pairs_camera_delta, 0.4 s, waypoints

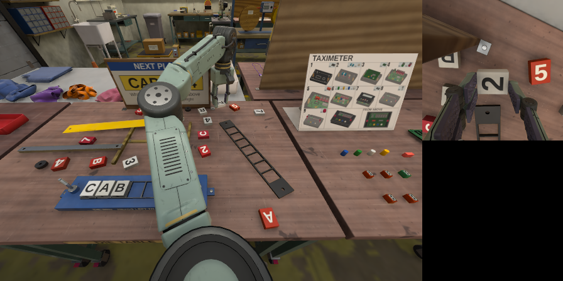R 45 -188 687, -1 71 71, 92 -27 28, 46. Base. Head 0 45. Camera 422, 0 -71 -71

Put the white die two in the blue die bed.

position x=-56 y=+58 z=-66 rotation rx=-0.1 ry=+16.0 rz=+16.0 grip=-11 | base forward=+0 left=+0 turn_left=+0.0
